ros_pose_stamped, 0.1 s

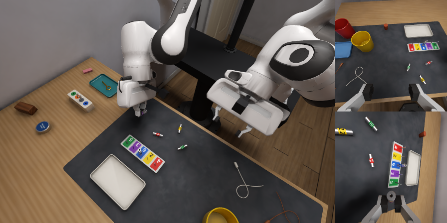R 669 36 114, 44 47 -76, 79 19 58, 11. L 560 300 189, 71 0 -71, 0 -100 0, 60. Camera 868 314 600, -45 -35 -82, -66 75 4
right_pose: {position: {x: 0.6690, y: 0.0356, z: 0.1136}, orientation: {x: 0.537, y: 0.769, z: 0.342, w: 0.050}}
right_gripper: {position: 0.0111}
left_pose: {position: {x: 0.5604, y: 0.2996, z: 0.1891}, orientation: {x: -0.924, y: 0.001, z: -0.382, w: 0.001}}
left_gripper: {position: 0.0602}

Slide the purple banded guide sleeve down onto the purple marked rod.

right_pose: {position: {x: 0.6860, y: 0.0459, z: 0.1154}, orientation: {x: 0.653, y: 0.656, z: 0.377, w: 0.028}}
right_gripper: {position: 0.0000}
left_pose: {position: {x: 0.5604, y: 0.2998, z: 0.1891}, orientation: {x: -0.924, y: 0.001, z: -0.382, w: 0.001}}
